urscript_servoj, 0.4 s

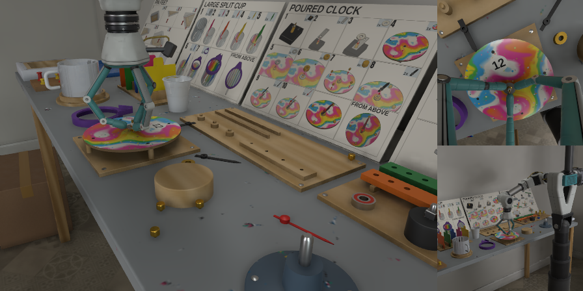R joints 85 6 -110 86 -95 69 48, 420 119 20, 0 0 -100, -83 -56 0, 18, tips 0 -15 167, 13 8 168, -14 8 168. Torso joints 421. Camera 179 -519 284, 53 75 -39, 82 -58 0
servoj([1.4812, 0.1061, -1.9197, 1.5081, -1.6552, 1.2088, 0.8422])
rq_move(228)
set_thumb([0.000, -0.015, 0.167])
set_index([0.013, 0.008, 0.168])
set_middle([-0.014, 0.008, 0.168])
set_torso([0.421])

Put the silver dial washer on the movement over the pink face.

servoj([1.4672, 0.1034, -1.9270, 1.4960, -1.6653, 1.1983, 0.8381])
rq_move(250)
set_thumb([0.000, -0.012, 0.166])
set_index([0.008, 0.006, 0.165])
set_middle([-0.008, 0.005, 0.165])
